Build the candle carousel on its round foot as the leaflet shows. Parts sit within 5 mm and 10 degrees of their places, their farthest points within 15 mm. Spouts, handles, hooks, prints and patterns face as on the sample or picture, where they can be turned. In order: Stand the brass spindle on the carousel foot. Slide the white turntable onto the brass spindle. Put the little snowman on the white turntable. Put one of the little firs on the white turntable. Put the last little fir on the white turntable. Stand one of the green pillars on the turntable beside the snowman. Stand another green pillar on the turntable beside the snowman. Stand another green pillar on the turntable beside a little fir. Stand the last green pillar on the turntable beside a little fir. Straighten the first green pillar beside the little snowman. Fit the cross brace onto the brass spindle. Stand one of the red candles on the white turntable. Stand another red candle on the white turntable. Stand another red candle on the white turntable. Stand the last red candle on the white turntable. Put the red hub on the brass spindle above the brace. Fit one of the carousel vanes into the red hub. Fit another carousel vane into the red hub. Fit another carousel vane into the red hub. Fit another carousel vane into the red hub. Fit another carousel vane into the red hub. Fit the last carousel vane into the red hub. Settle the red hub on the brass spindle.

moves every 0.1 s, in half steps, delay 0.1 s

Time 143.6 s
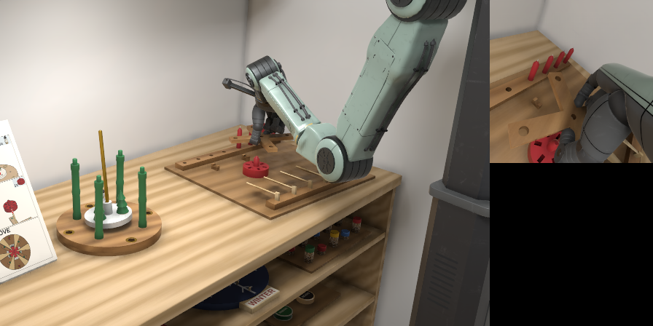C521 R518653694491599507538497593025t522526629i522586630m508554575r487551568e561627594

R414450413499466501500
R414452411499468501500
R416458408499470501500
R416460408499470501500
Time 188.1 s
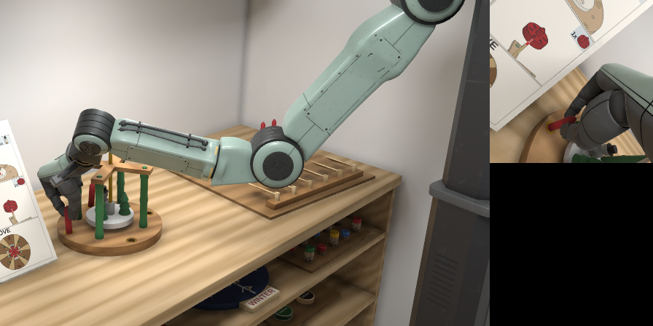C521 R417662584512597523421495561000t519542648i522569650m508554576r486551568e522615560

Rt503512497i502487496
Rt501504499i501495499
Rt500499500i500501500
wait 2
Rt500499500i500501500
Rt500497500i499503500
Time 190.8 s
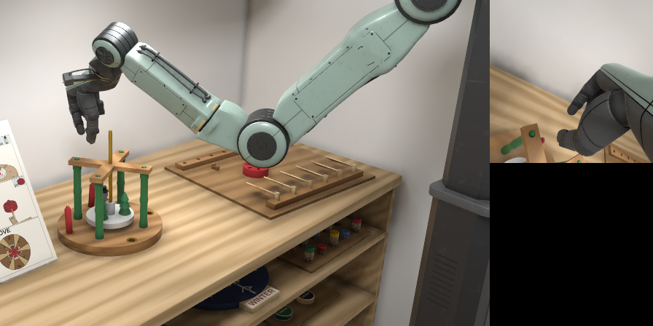C521 R425626618501600510443492582016t520531648i520581650m508552589r487549580e519612576

R570496607500512503500
R570500607500510503500
R573504607500510503500
R574508606500510503500
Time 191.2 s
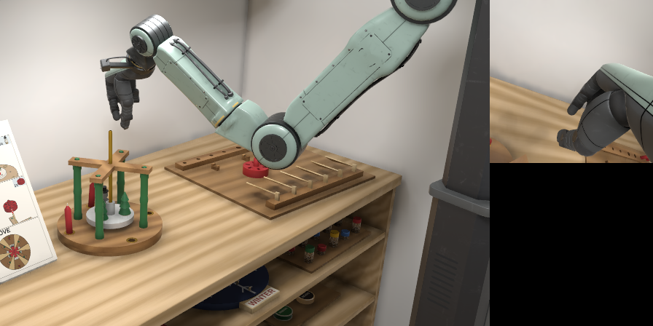C521 R440626643499600509451492587016t520531648i520581650m508552589r487549580e528616585

R574510603500510503500
R574512603500510503500
R574512603500510503500
R574514603500512503500
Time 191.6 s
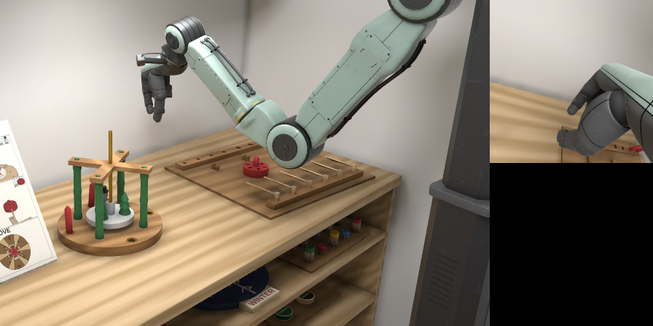C521 R457628666497600508458491590016t520531648i520581650m508552589r487549580e537618594

R577516603500512503500
R578516601500510503500
R577518600500510503500
R575518601500510503500
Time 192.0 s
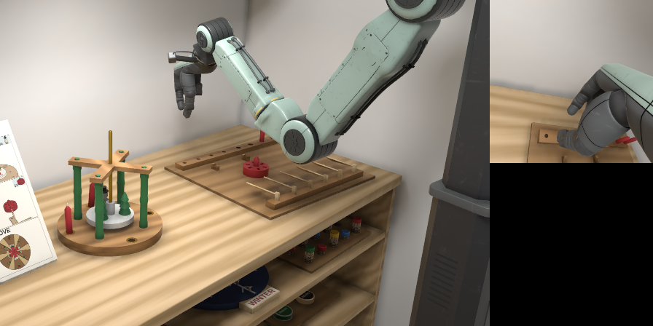C521 R474632689495600508465491593016t520531648i520581650m508552589r487549580e544618603

R577520600500510503500
R577520600502512504500
R578520598502514504500
R578522598500514506500
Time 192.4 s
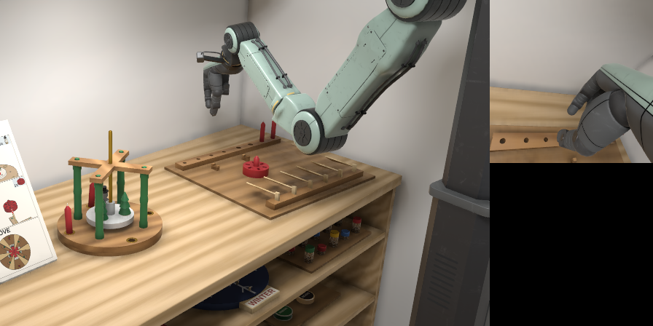C521 R491637711493599507474491596016t520531648i520581650m508552589r487549580e550616612

R579524597500514506500
R579526597502516504500
R581528595502518504500
R581532590500520506500
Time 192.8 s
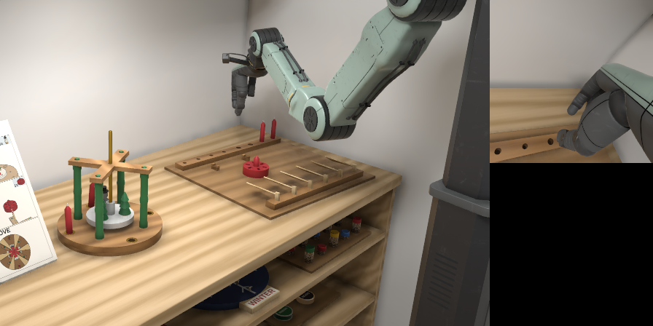C521 R509643733490599508486491599016t520531648i520581650m508552589r487549580e557611623

R579536583499524507500
R571538573499526510500
R552534550500524508500
R530528527500518506500
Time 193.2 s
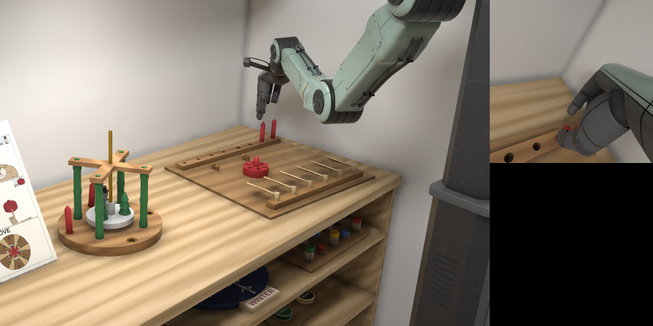C521 R525651748485599508504493600016t520531648i520581650m508552589r487549580e561605632

R510516512
hold
hold
R499500499500500500500
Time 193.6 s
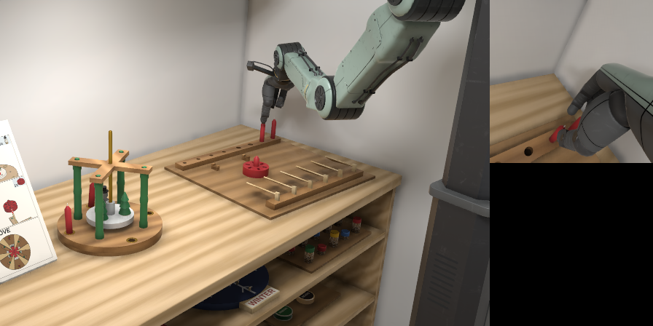C521 R526653750484598508508493599016t520531648i520581650m508552589r487549580e562604632

R499502499i500498500
R499510499t500504500i501495500
R500518497i501495500
R500526497i501494500
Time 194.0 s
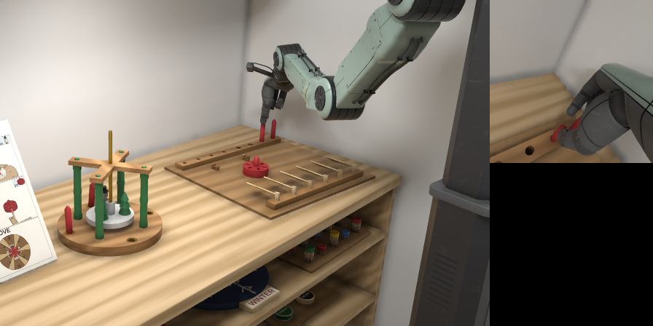C521 R526655750484598508508493599011t520534648i521577650m508552589r487549580e562604632

R501532499t500503500i500495500
R500528500t500503500i500495500
R500520500i500495500
R500510500t500503500i501495500
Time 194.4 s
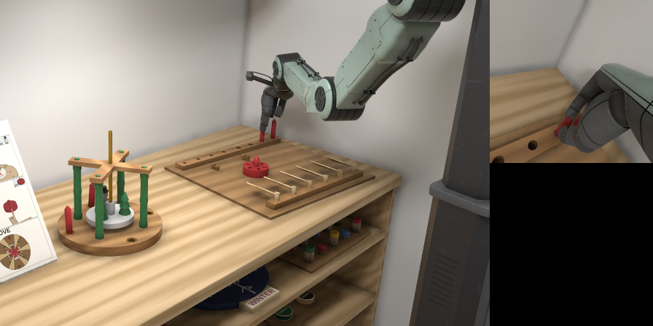C521 R526661750484598508508493599005t520537648i521571650m508552589r487549580e562604632

Rt500503500i501494500
Rt499499500i500499499
Rt500503499i501496498m500500499r500500499
Rt500508498i501493497m500500497r500500497
